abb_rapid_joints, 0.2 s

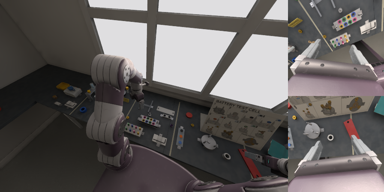R joints 55 27 22 99 51 30 73, 380 -493 199, 43 7 -90, 14 -99 -1, 94. L joints 12 11 16 111 0 42 135, 393 258 269, -1 0 -100, -54 -84 0, 94. Torso joints 827. Base. Camera 15 31 841, 60 28 -75, 42 -91 0
T_ROB_R: MoveAbsJ [55.2,26.8,21.7,99.2,51.1,30.4,72.7], vmax, fine, tool0;
T_ROB_R: g_MoveTo 94.0;
T_ROB_L: MoveAbsJ [12.0,11.0,16.1,111.2,-0.1,42.0,135.1], vmax, fine, tool0;
T_ROB_L: g_MoveTo 94.0;
Set_torso [827.4];
Set_base [0.0,0.0,0.0];

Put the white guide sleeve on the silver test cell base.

T_ROB_R: MoveAbsJ [55.3,26.7,21.8,99.3,51.3,30.5,72.4], vmax, fine, tool0;
T_ROB_L: MoveAbsJ [11.9,10.9,16.1,111.3,-0.2,42.0,135.2], vmax, fine, tool0;
Set_base [6.6,-2.5,3.1];
